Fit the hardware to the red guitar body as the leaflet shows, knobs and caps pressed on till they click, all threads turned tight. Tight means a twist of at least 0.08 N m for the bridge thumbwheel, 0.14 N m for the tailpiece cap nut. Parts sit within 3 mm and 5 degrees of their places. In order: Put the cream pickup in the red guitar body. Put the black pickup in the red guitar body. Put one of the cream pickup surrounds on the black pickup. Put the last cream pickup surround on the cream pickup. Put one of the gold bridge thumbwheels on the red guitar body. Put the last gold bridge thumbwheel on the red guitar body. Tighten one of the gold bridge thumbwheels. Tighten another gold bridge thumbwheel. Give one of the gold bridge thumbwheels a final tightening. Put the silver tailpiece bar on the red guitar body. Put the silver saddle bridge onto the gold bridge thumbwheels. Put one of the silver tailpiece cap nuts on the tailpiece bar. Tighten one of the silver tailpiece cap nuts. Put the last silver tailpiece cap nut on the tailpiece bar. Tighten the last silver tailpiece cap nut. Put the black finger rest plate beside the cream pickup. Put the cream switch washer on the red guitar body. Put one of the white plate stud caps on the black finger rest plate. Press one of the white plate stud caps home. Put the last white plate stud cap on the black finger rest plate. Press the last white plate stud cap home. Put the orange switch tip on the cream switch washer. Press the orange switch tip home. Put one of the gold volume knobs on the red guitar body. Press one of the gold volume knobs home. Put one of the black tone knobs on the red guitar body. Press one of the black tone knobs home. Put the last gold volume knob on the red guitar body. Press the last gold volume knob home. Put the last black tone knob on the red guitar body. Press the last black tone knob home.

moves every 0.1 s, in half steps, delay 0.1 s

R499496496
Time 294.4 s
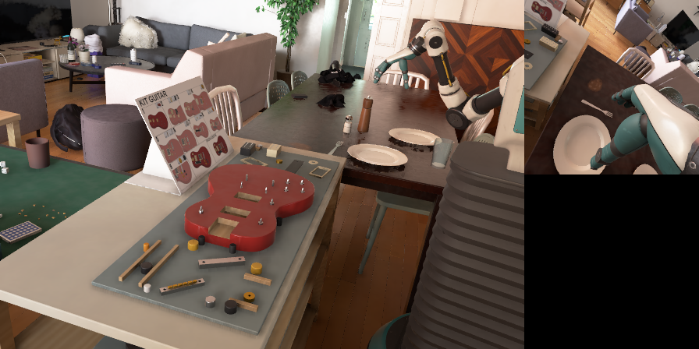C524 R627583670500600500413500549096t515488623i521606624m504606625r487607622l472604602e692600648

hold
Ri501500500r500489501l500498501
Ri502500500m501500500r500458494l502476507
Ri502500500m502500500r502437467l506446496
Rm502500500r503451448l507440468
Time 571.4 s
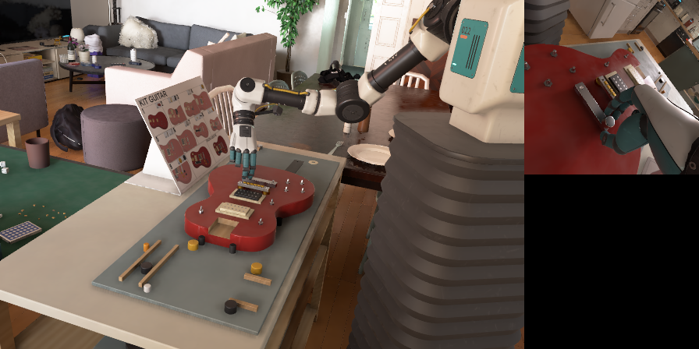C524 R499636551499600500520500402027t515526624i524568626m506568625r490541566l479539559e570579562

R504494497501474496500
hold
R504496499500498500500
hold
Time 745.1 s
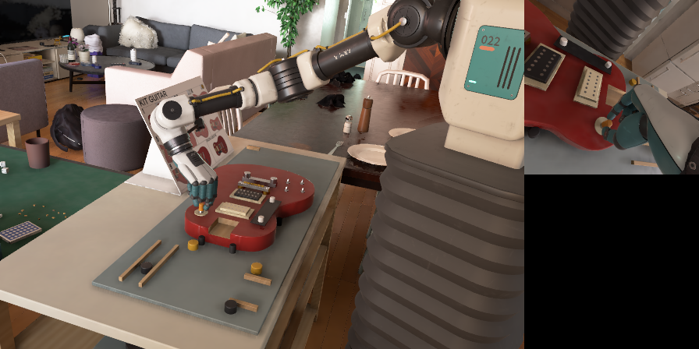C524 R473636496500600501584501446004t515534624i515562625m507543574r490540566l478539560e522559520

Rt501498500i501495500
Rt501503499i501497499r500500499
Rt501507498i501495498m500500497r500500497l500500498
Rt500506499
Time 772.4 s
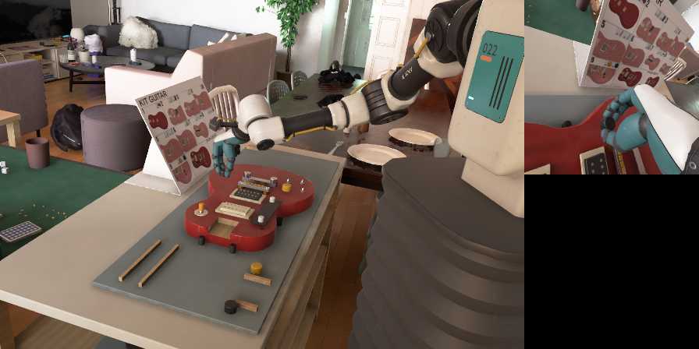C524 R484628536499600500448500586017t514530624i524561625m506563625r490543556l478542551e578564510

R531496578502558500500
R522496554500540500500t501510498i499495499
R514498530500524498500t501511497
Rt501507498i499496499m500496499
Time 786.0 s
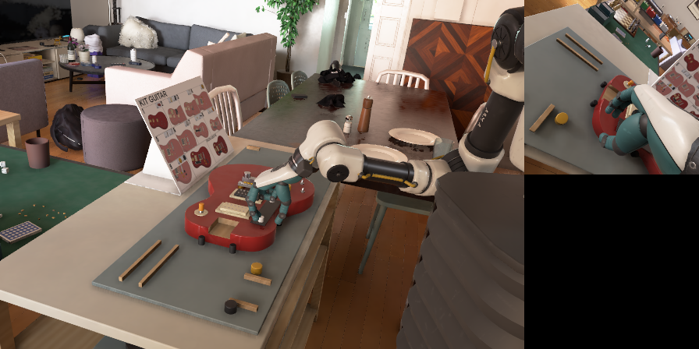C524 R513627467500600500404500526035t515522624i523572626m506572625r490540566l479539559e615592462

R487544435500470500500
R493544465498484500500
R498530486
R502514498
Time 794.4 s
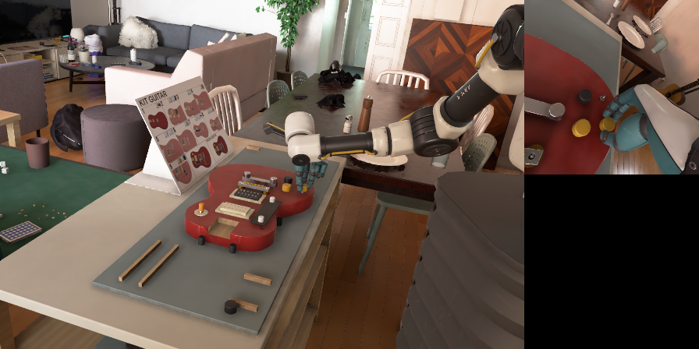C524 R540637539499600500553500585021t514527625i525563626m506563625r490543556l478541551e603574488

R500476498t500497500i499508499r500499504l500499503
R502470502r500498507l501498506
R512474516t500501500i500501500
R520484527500502500500i500499500r500500503l500500503
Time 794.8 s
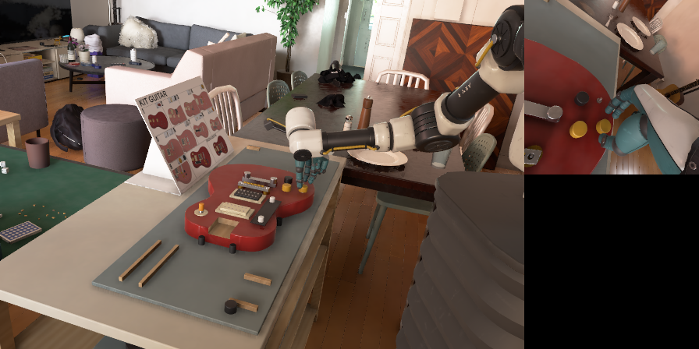C524 R541633539499600501553500585035t515522625i524572625m506571625r490541561l478540555e604572491

R520502526r500500502l500500502
R512512514r500500502
R505518503
R500516498r500500501l501500501
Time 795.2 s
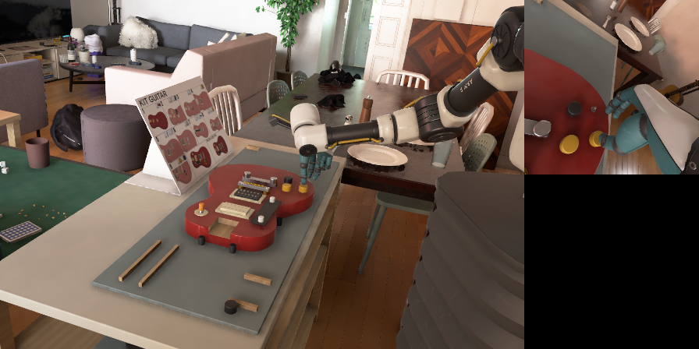C524 R544633544499600500553500585035t515522625i524571625m506571625r490540565l478539559e606568494

R499518496
R502522498
R504522497
R504522497
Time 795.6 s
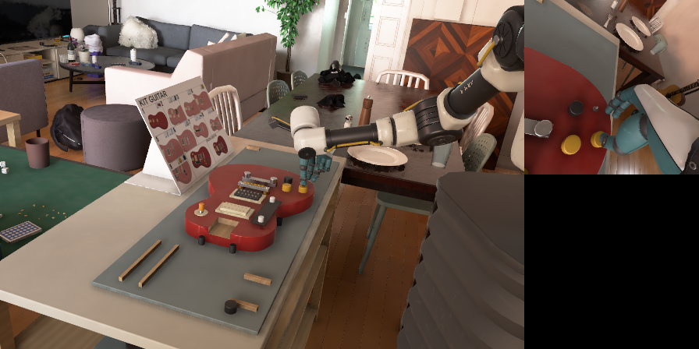C524 R543634544499600501553500585034t514523624i524571625m506571625r490540566l479539559e605569492

Rt502499501
Rt503499501
hold
R505514495t504499501
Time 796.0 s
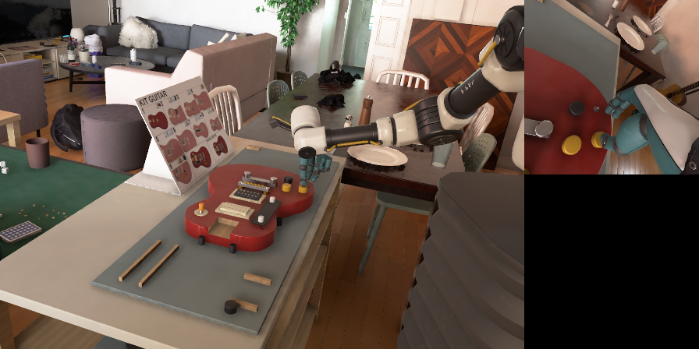C524 R543634544498600500553501585034t513523624i524571625m506571625r490540566l479539559e605569493

R505502495
R501490490t504499501
R491482479
R483484468
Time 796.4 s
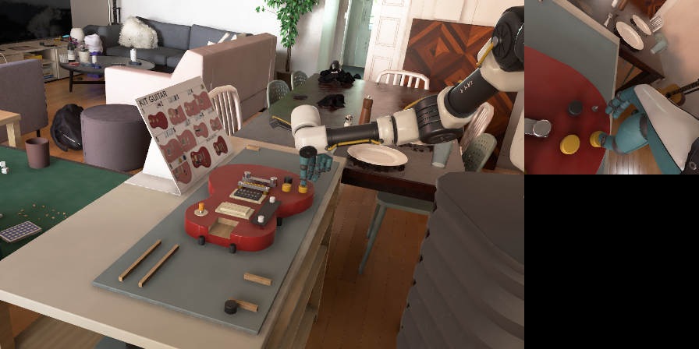C524 R544634543499600499553501585035t517522625i524571625m506571625r490540566l479539559e606568493

R481500462t499501500
R486516470t498501500
R492526485
R497524496
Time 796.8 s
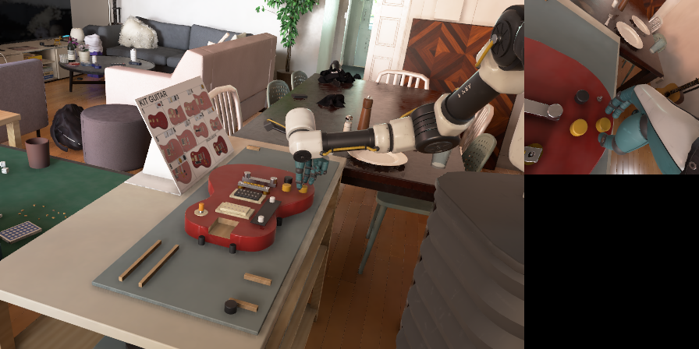C524 R540635538499600500553500585034t516522625i524571625m506571625r490540566l479539559e604573490

hold
hold
hold
hold
hold
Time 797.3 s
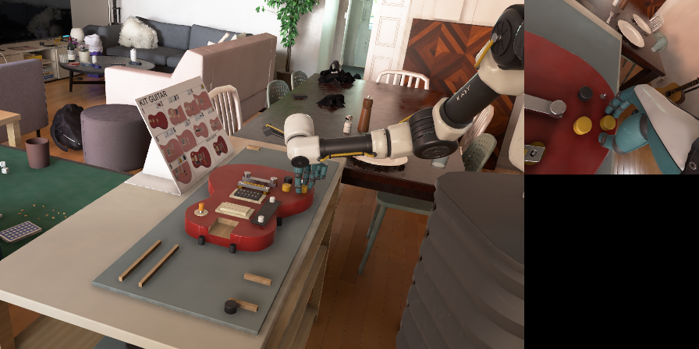C524 R540638538499600500553500585034t515522625i524571625m506571625r490540566l479539559e602575487

R502496498
hold
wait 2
Rt500506500i500495500m500496500
hold
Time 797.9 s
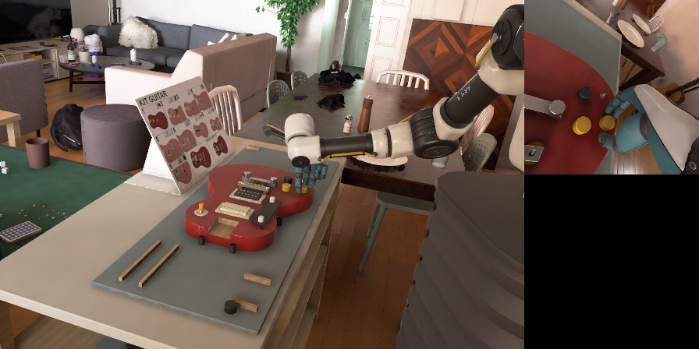C524 R540638538499600500553500585034t515522625i524571625m506571625r490540566l479539559e603575487

Rt500506499i500495500m500496500
Rt499506500i500495500m500496500
Ri500495500m500496500
Rt500499500i500499500m500496500
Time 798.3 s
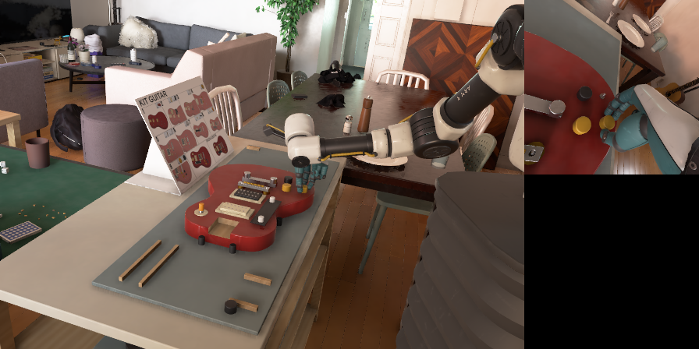C524 R540638538499600500553500585022t515530624i524566626m506566625r490540566l479539559e603575487

Rm500496500
Rm500495500
Rt500506499i500495499m500499499
Rt500507499r500500498l500500498
R499494496r500500497
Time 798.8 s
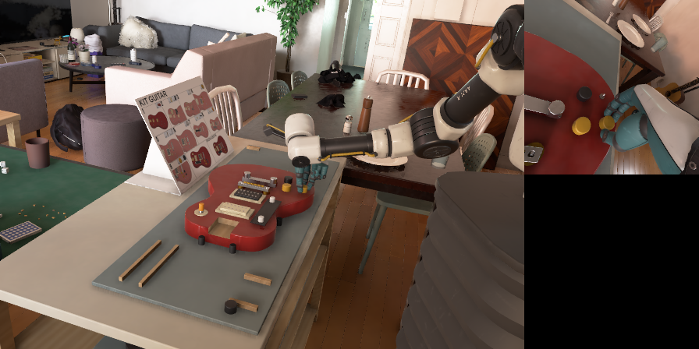C524 R541638538499600500553500585019t515530625i524564626m506563625r490540566l479539559e603575487

R500492498i499496499m500499499r500500497l500500497
R500490498r500500497
R500488498r500501498l500501498
R500488498t500506499m500498500r500501498
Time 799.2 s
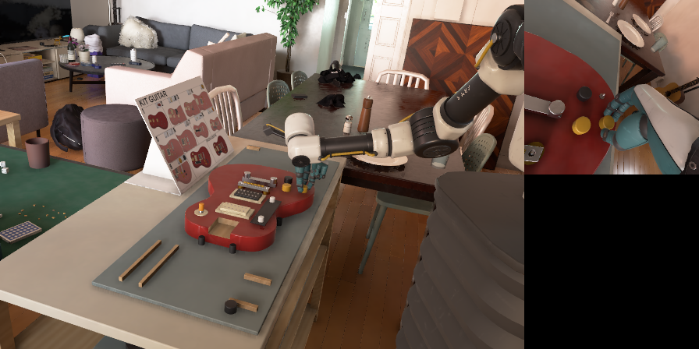C524 R540637538499600500553500585019t515531625i524565626m506564625r490540562l479540556e603575487

Ri499495498m500497499l500501498
Rr500501498
Rt501507498
Ri499494499
Rt500505498i499496499m500498499
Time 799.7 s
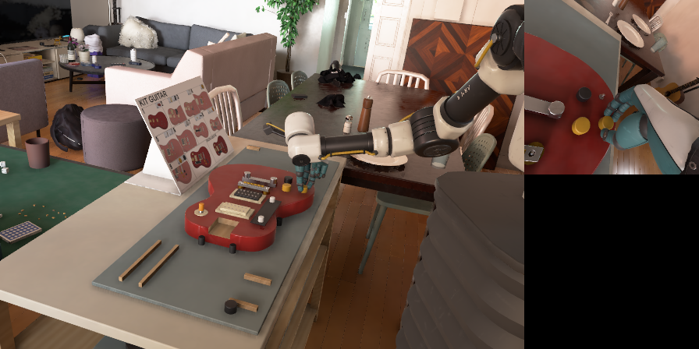C524 R540637538499600500553500585019t515531625i524565626m506563625r490542559l478541554e603574488

Rt500502500i500499500m500499500
R500492498500498498500t500499500i500501500m500501500
R500492498t500497500i500503500m500503500
R500490498t500495500i500505500m500505500
R502488498t500492500i500507500m500508500r500500502l500499502
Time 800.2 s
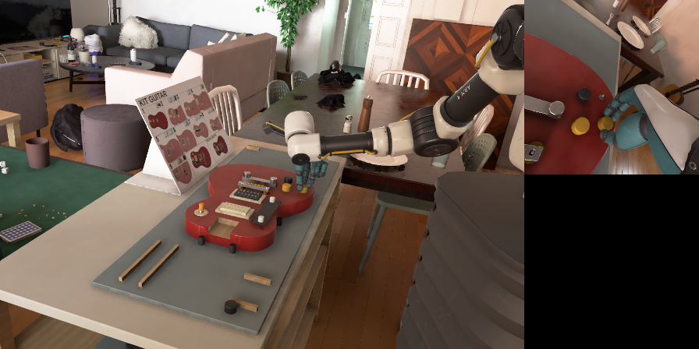C524 R540636538500600500553500585023t515528625i524567626m506566625r490542559l478541554e603574488

R501484496t500494500i500503500m500505500r500500503l500499504
R499472492500496500500r500501503
R493460481500490500500t500500499r500500502l501499503
R479460454500474500500r500500502l501500501
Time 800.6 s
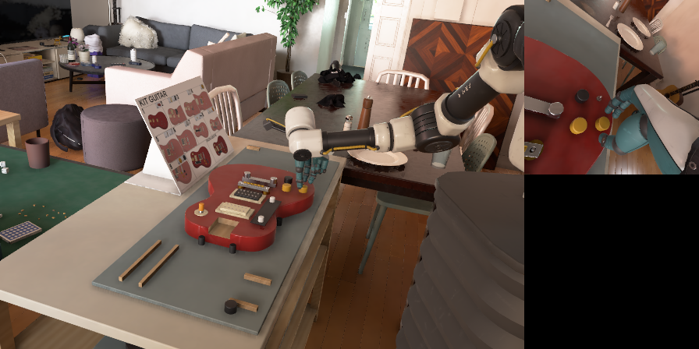C524 R540632537500600500551500586035t515522625i524572626m506572625r490542562l478540558e604572490

R465472426500456500500l501500501
R454484401500442500500r500499501l500500501
R448492390500434500500r500499501
R448496388498432500500
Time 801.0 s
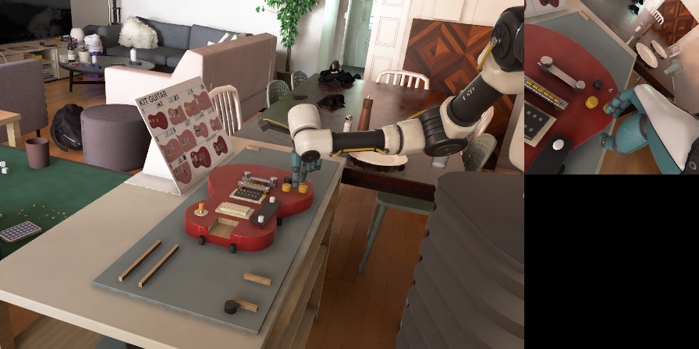C524 R533627522500600501522499598034t515523624i524571626m506572625r490542564l479539559e608574489

R446498388498432500500r500499501
R446498388500432500500
R446498386500432500500r500499501
R448498386500430500500
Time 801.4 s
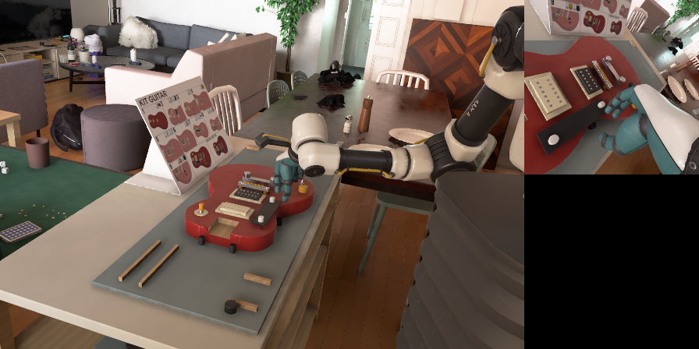C524 R522627501500600500476500597034t515523624i524571626m506572625r490540565l478539559e609585475

R448498388500432500500
R448498388500432500500
R448500388498432500500
R449498394498436502500
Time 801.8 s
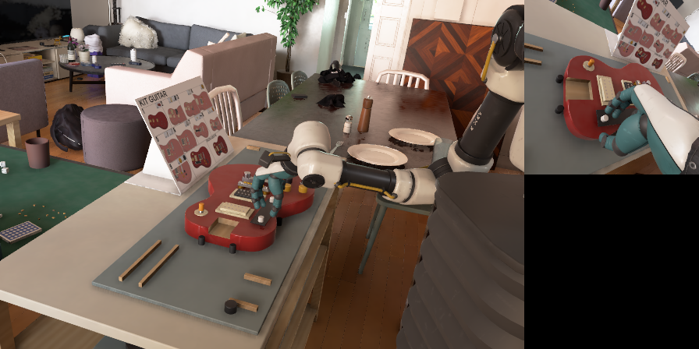C524 R512627479501600500435500576034t515523624i524571626m506572625r490540566l479539559e607594458

R457498407500442502500
R466498428500456500500
R479498450500470500500
R488498475498484500500
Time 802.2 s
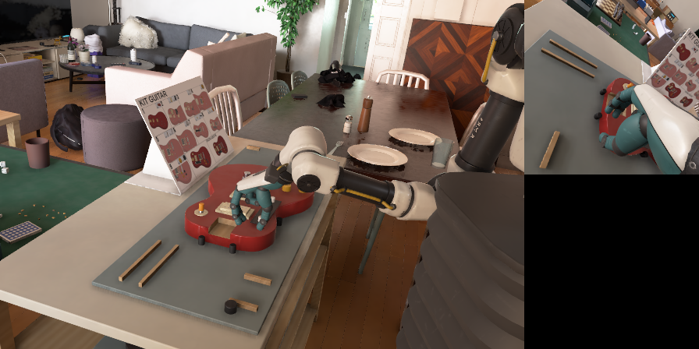C524 R503627462500600501412500548034t515523624i524571626m506572625r490540566l479539559e603597445

hold
hold
hold
hold
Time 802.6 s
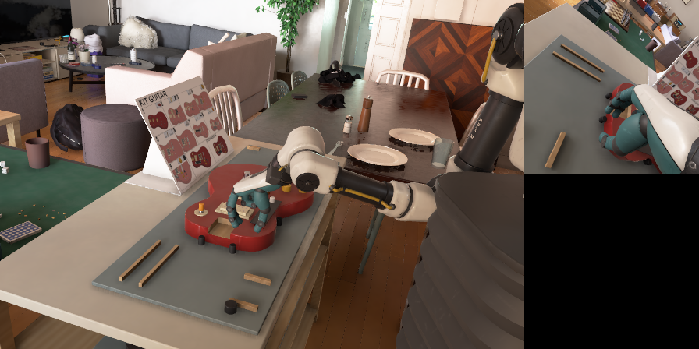C524 R502627460500600500410500544034t515523624i524571626m506572625r490540566l479539559e602597444

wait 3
R500498498
hold
hold
B500501501
B499508507
R501498496 B496521518
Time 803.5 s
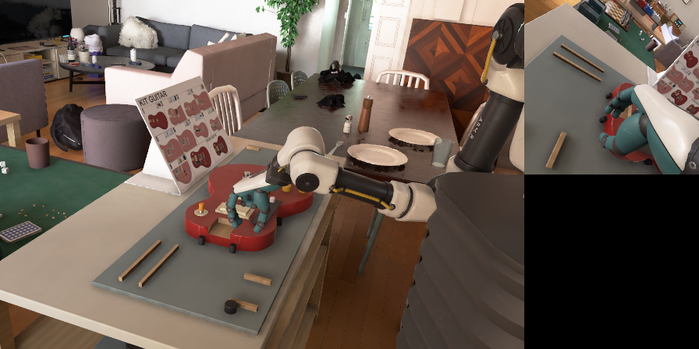C524 R502628460500600500410500544034t515523624i524571626m506572625r490540566l479539559e602597443

B494535530
B493543537
B492543537
B493538533
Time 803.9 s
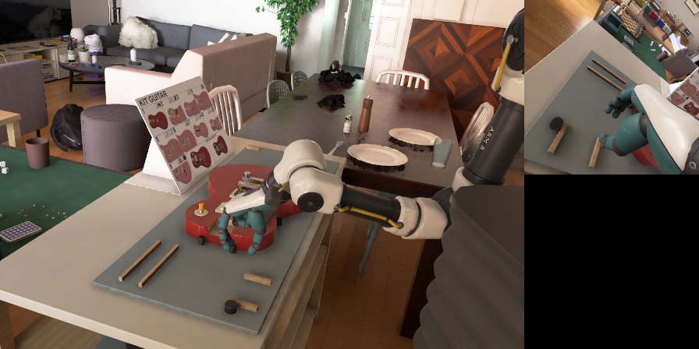C524 R499627434500600500406500535034t515523624i524571626m506572625r490540566l479539559e601598428

B496526523
B498512511
hold
hold
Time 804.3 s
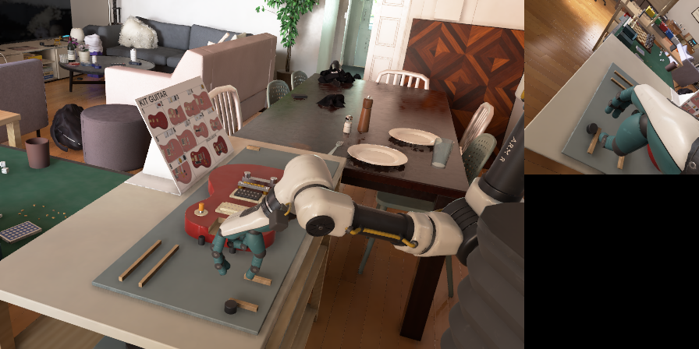C524 R499627418500600500405500530034t515523624i524571626m506572625r490540566l479539559e600597418

hold
hold
hold
hold
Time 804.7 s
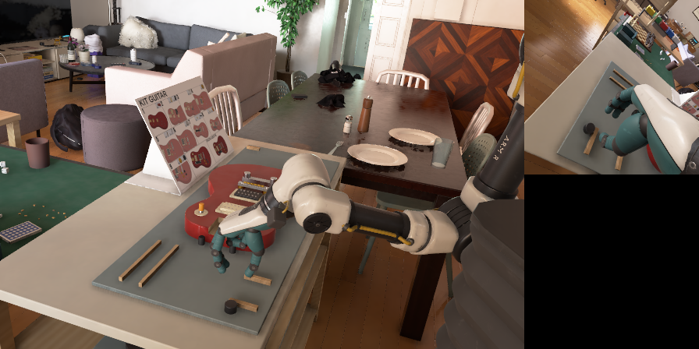C524 R499628419500600500405500530034t515523624i524571626m506572625r490540566l479539559e600598417

hold
hold
R498512502
R498526500
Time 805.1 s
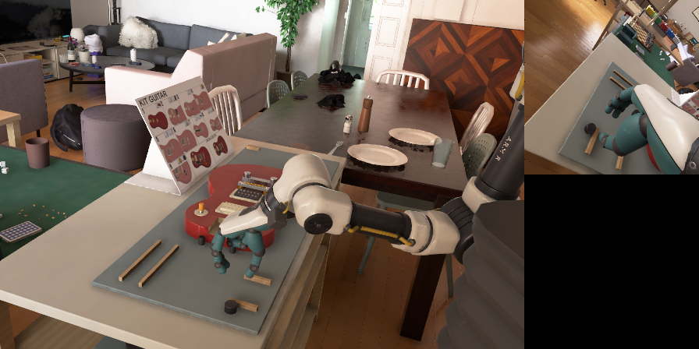C524 R499628419500600500405500530034t515523624i524571626m506572625r490540566l479539559e600598417

R498548500
R496564503
R498574502
R498570500
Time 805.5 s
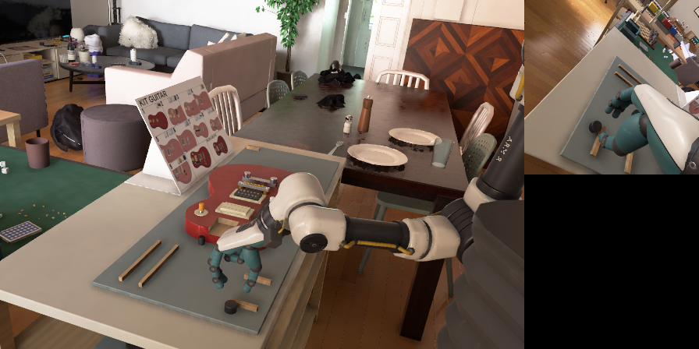C524 R498639420501600500405501530034t515522624i524571626m506572625r490540566l479539559e601598417

R500554500
R500536498
R502516498
hold
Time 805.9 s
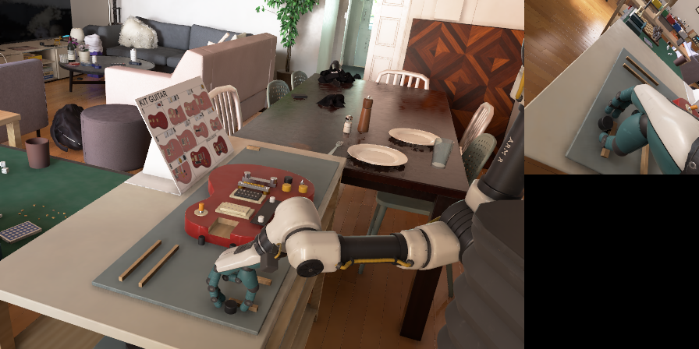C524 R498649420500600500405500530034t515522624i524571626m506572625r490540566l479539559e601598416

hold
Rt500504500i500493499m500495500
hold
Ri500494500m500495500
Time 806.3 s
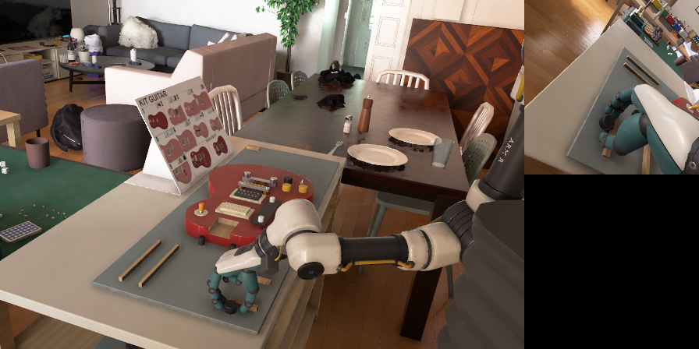C524 R498649420500600500405500530029t515524624i524568625m506569625r490540566l479539559e602598415

Rt500503500i500495500m500495500
Ri500495500m500495500
Rt500503501i499494500m501500500
Rt500501500i499499500m500498499
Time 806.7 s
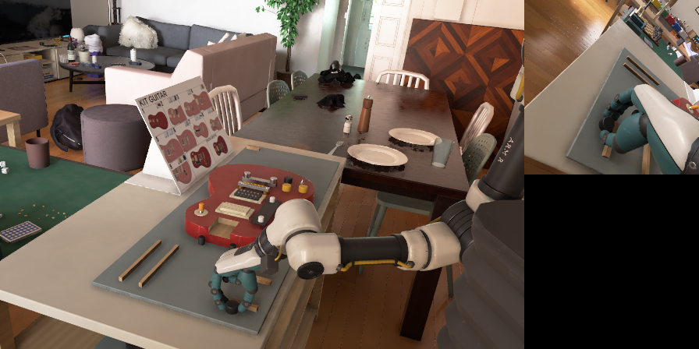C524 R498649420500600500405500530022t515527624i524562626m506565626r490540566l479539559e602598415

Rt501505499i499498499m500496499r500500499l500500499
Rt501510497i499496498m499494498r500500497l501500497
Rt501510497i499494498
R502496498t501510498i499492498m500493498r500500497l501501497
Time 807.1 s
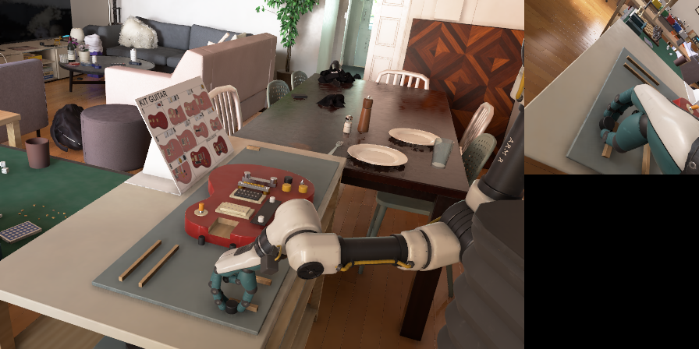C524 R498649420500600500405500530019t515529624i524563626m506564625r490540564l479539557e602598415

R502486498i499491498m500493498r500500497
R502472500r500500497l500500498
R503448504i498491497r500500497l500500498
R503430510500502500500t502506498i499494498m500498499r500500497l500500498
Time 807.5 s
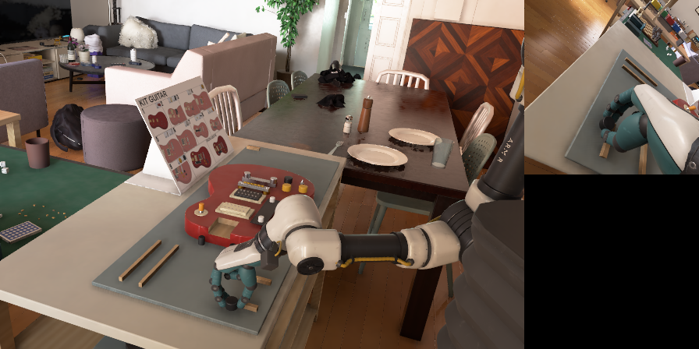C524 R498646420500600500405500530017t514529624i524562626m506561625r490540560l479540555e602598416

R504418530500510500500t502507498l500501498
R506418554500518500500m500500499r500501498l500501498
R507440582500524500500t502508498m500499500
R510464602500530500500m500499500r499501499l500501499
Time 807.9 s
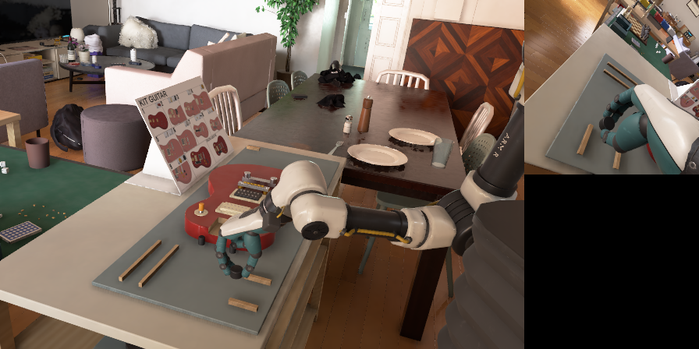C524 R499631428500600500407500538018t515529624i524561626m506561625r490540557l479541552e601596423

R514484611500534500500r499502499
R514490611500534500500t501507498
R514496611502534500500
R514496611502534500500
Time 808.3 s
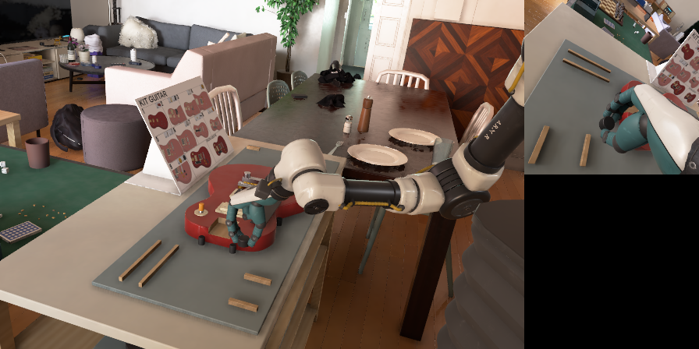C524 R502628450500600499418500557017t515529624i524562626m506561625r490542556l478542551e602589443

R514496611502534500500
R514496613500534500500
R512498613500534500500
R512496611500534500500
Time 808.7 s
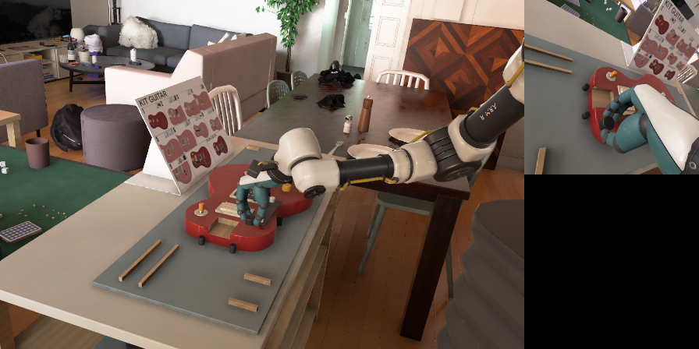C524 R505628473500600499434500575017t515529624i524562626m506561625r490542556l478542551e603577460

R514496611502534500500
R514496611502534500500
R514496611502534500500
R511496609500534500500
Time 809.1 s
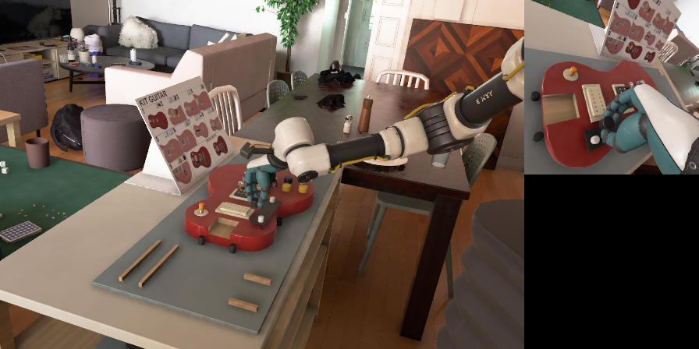C524 R507629495500600500453500588017t515529624i524562626m506561625r490542556l478542551e600566470

R512496601500532500500t502509498i498493497
R510496589502528500500t503510498i498492497m500498499
R509496565502520500500r500501499
R506496542502514500500
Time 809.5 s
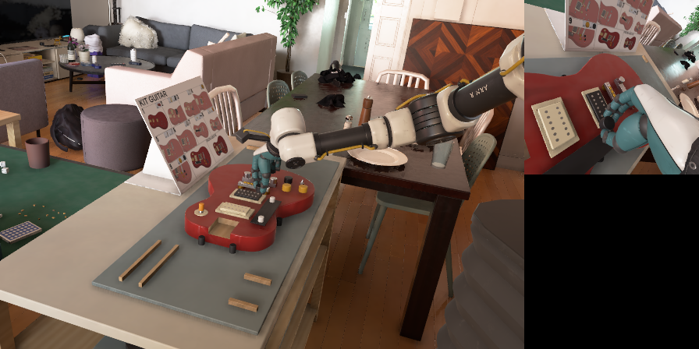C524 R510628515500600500472500596017t515529624i524562625m506561625r490542556l478542551e596563471

R505496520t502509498m500499500
Rt501507498i499493498m499500500
hold
R500496498
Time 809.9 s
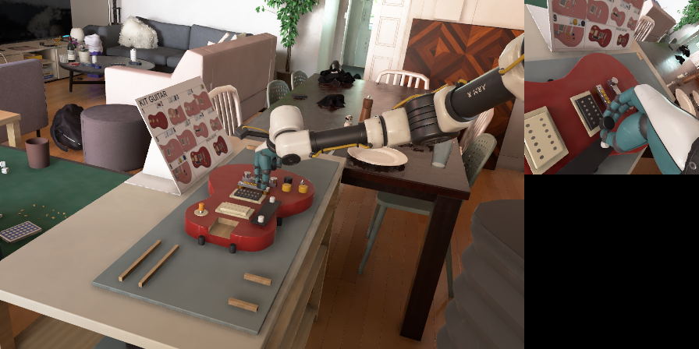C524 R510628519500600500476500597018t515529624i524562625m506561625r490543556l478542551e593563471

hold
Rt501503499i499495499m501499499r500500501l500500501
Rr500499502l501499502 B499498498
Rm500499500r500499502 B496492490
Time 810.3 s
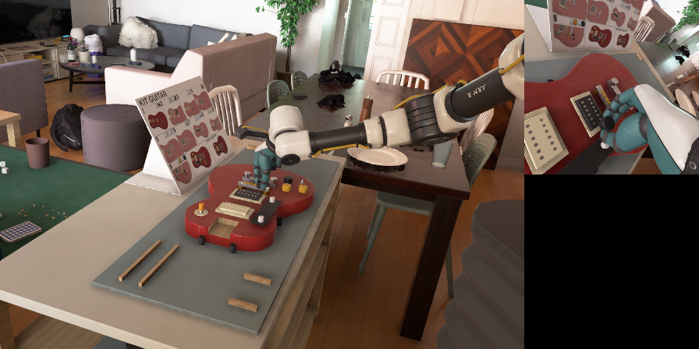C524 R510628519500600500476500597018t515528624i524562626m506561624r490543556l478542552e593563471

Rt501506499 B493484480
Rt501505500 B489477472
Rr500500501 B487473467
Rt501505499 B486471465
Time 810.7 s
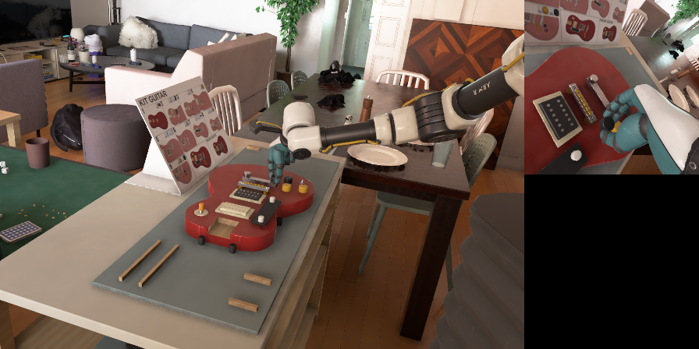C524 R522628534500600500482500598018t515528624i524561626m506561625r490542558l479541553e600563478

Ri499496499l500500501 B488474469
B491480475
B495488485
Rt501506498i500495498m500499499
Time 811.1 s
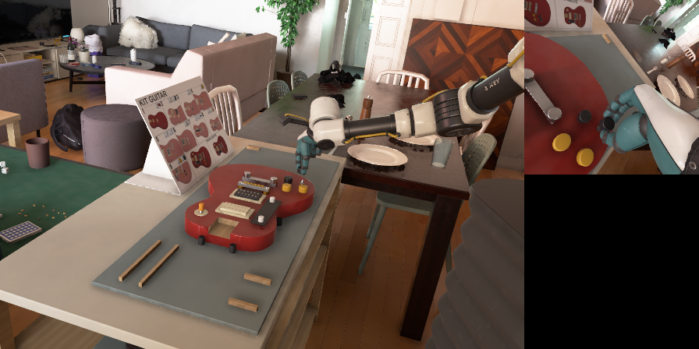C524 R541629553500600500491500600018t515528624i524562626m506561625r490542559l478541554e615563491

Rt501508498i499494498m500498499r500500499l500500499
Rr500501498l500500498
Rl500501498
hold
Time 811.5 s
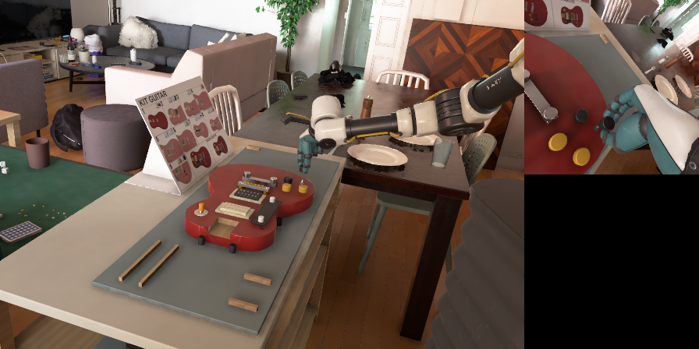C524 R541628552500600500491500600017t515529624i524561625m506560624r490542558l478541553e616563493

hold
hold
hold
R499502494
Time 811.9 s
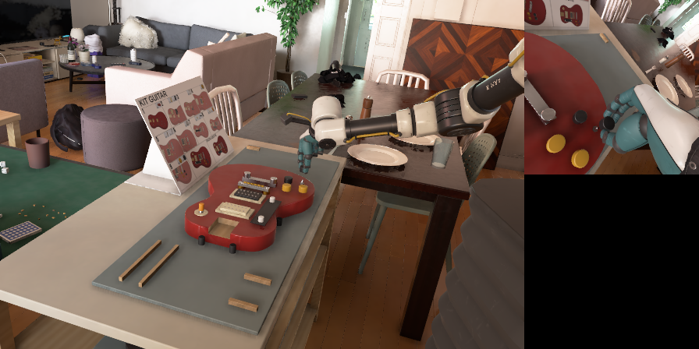C524 R541629553500600500491500600017t515529624i524561625m506560624r490543557l478542552e616563492

R499512492
R501518490
R501516492
hold
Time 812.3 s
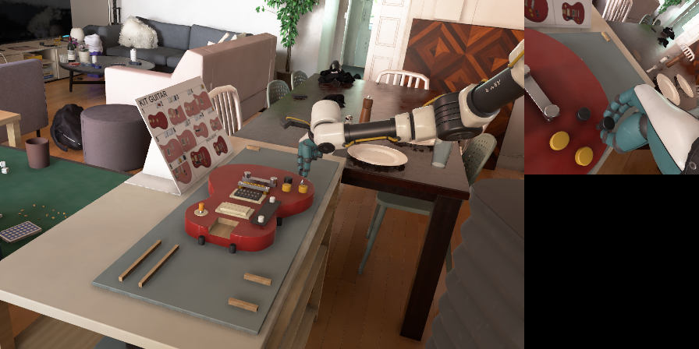C524 R541631552500600500491500600017t515529624i524561625m506560624r490543557l478542552e615565491

hold
R500496498
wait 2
R500496500
R500498502
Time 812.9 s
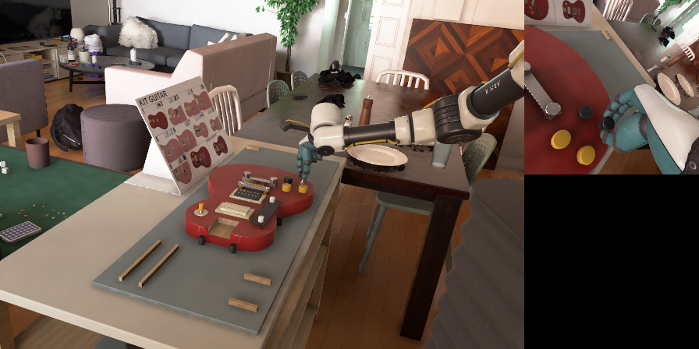C524 R541633552500600500491500600017t515529624i524561625m506560624r490543557l478542552e615567490

R501498504
R500500502t500507499r500500499
R500502500
R500506498
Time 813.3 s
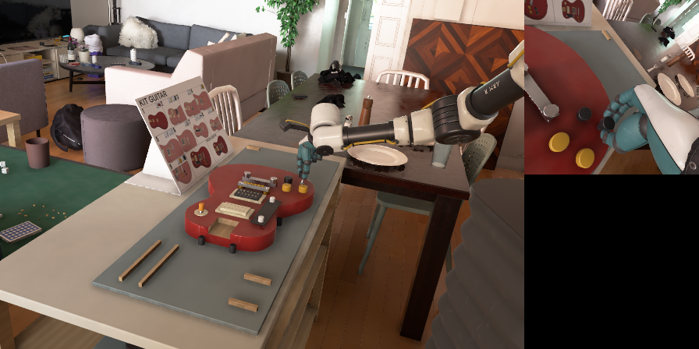C524 R541633553500600500491500600017t515528624i524561625m506560624r490543557l478542552e614567490

R502508498
R502510498
R502512498
R500512498
